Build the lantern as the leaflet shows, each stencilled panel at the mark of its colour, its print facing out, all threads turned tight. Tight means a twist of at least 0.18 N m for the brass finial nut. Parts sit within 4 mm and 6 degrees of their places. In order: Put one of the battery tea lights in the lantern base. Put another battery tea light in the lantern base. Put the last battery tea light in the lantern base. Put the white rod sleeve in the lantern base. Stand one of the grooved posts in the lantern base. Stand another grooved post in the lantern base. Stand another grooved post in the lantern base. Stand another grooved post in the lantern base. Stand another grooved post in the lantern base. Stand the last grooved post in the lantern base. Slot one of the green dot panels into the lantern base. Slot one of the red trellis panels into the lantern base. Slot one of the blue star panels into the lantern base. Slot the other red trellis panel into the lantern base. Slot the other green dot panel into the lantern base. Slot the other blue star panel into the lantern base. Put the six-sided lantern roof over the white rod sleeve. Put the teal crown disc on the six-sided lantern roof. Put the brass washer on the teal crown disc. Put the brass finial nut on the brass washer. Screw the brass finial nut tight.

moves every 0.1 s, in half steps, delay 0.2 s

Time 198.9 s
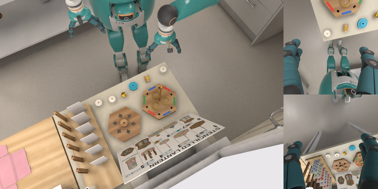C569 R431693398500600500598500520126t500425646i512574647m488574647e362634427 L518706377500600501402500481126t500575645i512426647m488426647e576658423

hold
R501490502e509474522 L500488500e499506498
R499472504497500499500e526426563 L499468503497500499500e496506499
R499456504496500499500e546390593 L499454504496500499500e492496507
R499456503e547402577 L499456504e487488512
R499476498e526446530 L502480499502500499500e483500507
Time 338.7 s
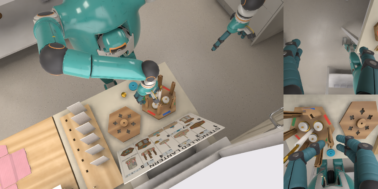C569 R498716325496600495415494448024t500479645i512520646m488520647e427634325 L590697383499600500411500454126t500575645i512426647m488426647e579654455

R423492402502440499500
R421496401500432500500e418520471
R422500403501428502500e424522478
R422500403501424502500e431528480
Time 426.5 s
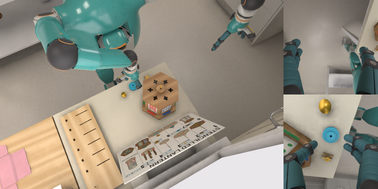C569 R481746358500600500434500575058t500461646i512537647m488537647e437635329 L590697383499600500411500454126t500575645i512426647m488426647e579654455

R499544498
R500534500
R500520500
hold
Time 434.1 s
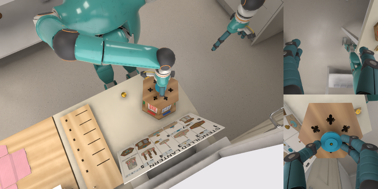C569 R514707336500600502498498600042t500470645i512529647m488530647e442631336 L590697383499600500411500454126t500575645i512426647m488426647e579654455

R500496500499500503500
R501500497
R501506497
R500510500
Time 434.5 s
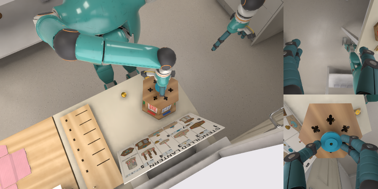C569 R514707336499600502498498600042t500470645i512529647m488530647e442631336 L590697383499600500411500454126t500575645i512426647m488426647e579654455

R500512500
R500500500
hold
hold
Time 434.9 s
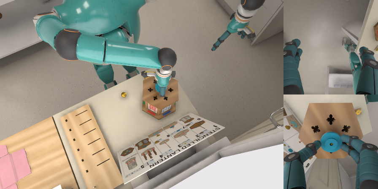C569 R515708335499600502498498600042t500470645i512529647m488530647e443631336 L589697383500600500411500454126t500575645i512426647m488426647e579654455

Rm500492498
hold
hold
R499498498
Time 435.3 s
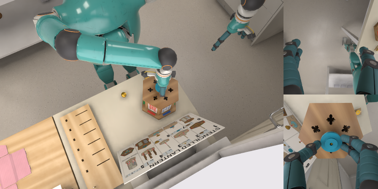C569 R515707335499600502498498600042t500470645i512529647m488530647e443631336 L590697383499600500411500454126t500575645i512426647m488426647e579654455

R500496500
R500496500
R498498501499500498500
R496502501499500496500
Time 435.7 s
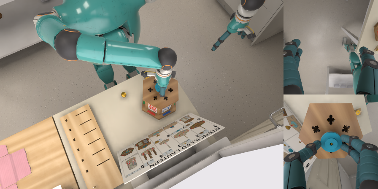C569 R515707335498600502498498600042t500470645i512529647m488530647e442631336 L590697383499600500411500454126t500575645i512426647m488426647e579654455

R498506501
R498510501
R500514500
R500498500
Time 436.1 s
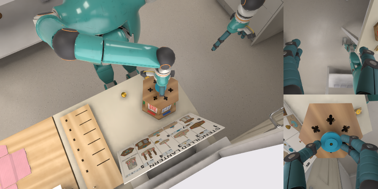C569 R514707336500600501498499600042t500470645i512529647m488530647e441630336 L590697383499600500411500454126t500575645i512426647m488426647e579654455

hold
hold
hold
hold
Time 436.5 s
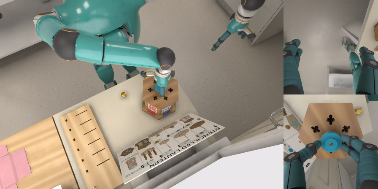C569 R514707336500600501498499600042t500470645i512529647m488530647e441630336 L590697383499600500411500454126t500575645i512426647m488426647e579654455

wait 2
R498498501
R500496500
R500496500501500504500
R498500501
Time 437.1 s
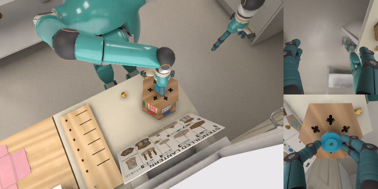C569 R514707336500600501498499600042t500470645i512529647m488530647e441630336 L590697383499600500411500454126t500575645i512426647m488426647e579654455

R497506499
R499510498501500502500
R500500500500500500500
hold
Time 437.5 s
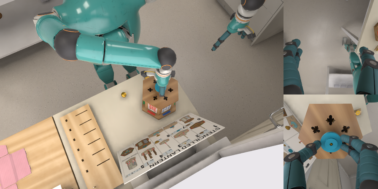C569 R514708336498600502498498600042t500470645i512529647m488530647e442631336 L590697383499600500411500454126t500575645i512426647m488426647e579654455

hold
hold
hold
hold
hold
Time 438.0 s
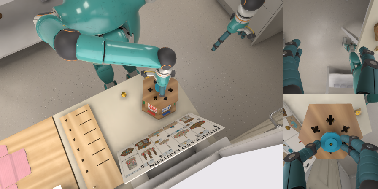C569 R514707336499600501498498600042t500470645i512529647m488529647e442631336 L590697383499600500411500454126t500575645i512426647m488426647e579654455

R499498498501500502500
R499496498
hold
R500498500498500501500
R500502500
R500508500
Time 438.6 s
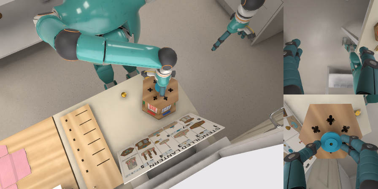C569 R514707336498600502498498600042t500470645i512529647m488529647e443631336 L590697383499600500411500454126t500575645i512426647m488426647e579654455

R500512500
R500500500
hold
hold
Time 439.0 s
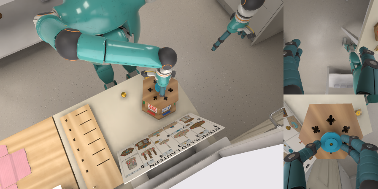C569 R514708336498600501498499600042t500470645i512529647m488529646e443631336 L590697383500600500411500454126t500575645i512426647m488426647e579654455

hold
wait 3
R500500500
R500496500
hold
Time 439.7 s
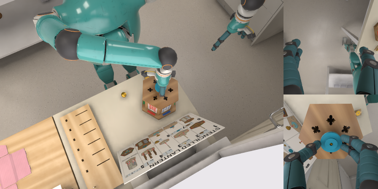C569 R514707336498600501498499600042t500470645i512529647m488529647e443631336 L590697383499600500411500454126t500575645i512426647m488426647e579654455

R499498498
R499504498
R500508500
R500512500
